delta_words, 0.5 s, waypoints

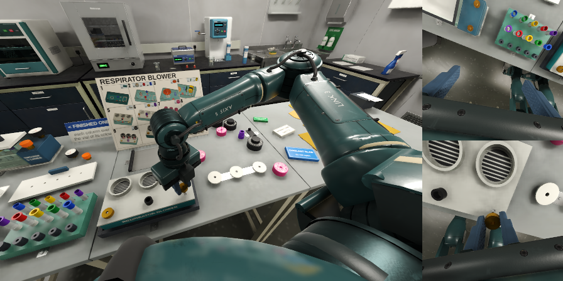R -82 369 219, -1 100 0, 68 0 73, 25. L -531 211 41, 0 100 0, 90 0 43, 110. Base. Head -26 41. Camera 476, 0 66 75, 100 0 0

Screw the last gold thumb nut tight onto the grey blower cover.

R down 22 tipaway 0 close 10 L up 1 B500500500 E504499
